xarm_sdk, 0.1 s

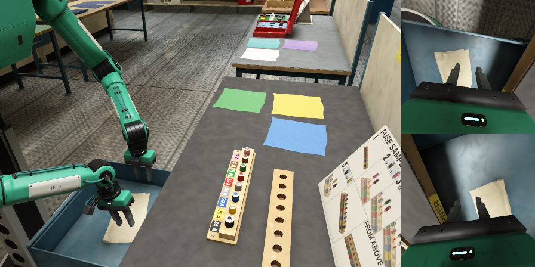R 485 -76 771, 22 1 -98, -98 -2 -22, 37. L 445 148 772, 3 0 -100, 100 2 3, 39. Base. Camera 947 -659 1555, -26 80 -54, 96 29 -3
right.set_servo_cartesian([485.1, -76.2, 770.9, -167.3, 0.1, -88.9])
right.set_gripper_position(289)
left.set_servo_cartesian([445.0, 148.4, 772.0, 178.2, -0.1, 90.9])
left.set_gripper_position(299)
base.move(0.0, 0.0, 0.0)

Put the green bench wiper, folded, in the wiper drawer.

right.set_servo_cartesian([477.9, -81.6, 800.2, -169.8, 0.5, -89.0])
right.set_gripper_position(374)
left.set_servo_cartesian([443.0, 138.7, 802.2, 179.0, -0.1, 90.9])
left.set_gripper_position(384)
base.move(-0.1, -0.2, 0.0)
